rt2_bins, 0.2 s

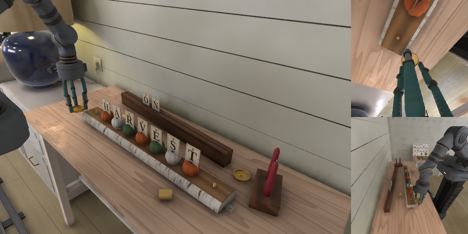R 433 264 85, -1 0 -100, -27 -96 0, 53. Base. Camera 21 -674 570, 66 58 -49, 67 -74 3

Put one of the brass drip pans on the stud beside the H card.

0 154 112 135 128 128 128 157 128 128 128
